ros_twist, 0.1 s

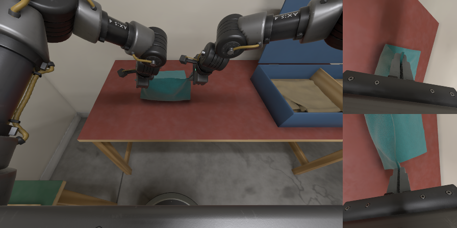R 651 -98 185, 56 21 -80, 82 -1 57, 2. L 650 154 167, 53 37 -77, 83 0 57, 3. Base. Head 0 52. Camera 125 0 577, 62 0 -79, 0 -100 0

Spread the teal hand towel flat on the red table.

right_twist: {linear: {x: -0.083, y: 0.005, z: -0.073}, angular: {x: -0.01, y: -0.06, z: 0.00}}
right_gripper: {position: 0.003}
left_twist: {linear: {x: -0.082, y: -0.007, z: -0.074}, angular: {x: -0.01, y: -0.06, z: 0.03}}
left_gripper: {position: 0.000}
cmd_vel: {linear: {x: 0.000, y: 0.000}, angular: {z: 0.00}}
head: {pan: 0.00, tilt: 0.00}
